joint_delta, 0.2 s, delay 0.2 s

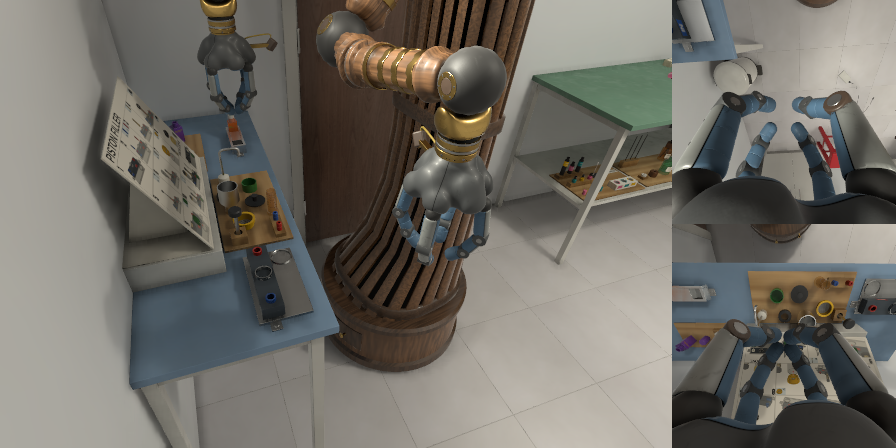R joints 44 50 -97 112 51 -99 34, 543 -78 1075, 0 0 -100, 83 56 0, 12, tips 0 -18 176, 13 0 175, 0 13 175, -13 0 175. L joints -27 41 99 114 -43 -103 -56, 416 546 1044, -2 -2 -100, -86 -50 2, 39, tips 0 30 179, 29 0 178, 0 -29 178, -29 0 178. Torso joints 631. Base. Camera 831 909 1514, -40 -66 -63, -86 50 2

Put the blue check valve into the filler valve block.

R505500498504500500500514t500495503i510501505m500510505r491501505 L495500503506500498499501t500500500i501500500m500499500r499500500 B533602500
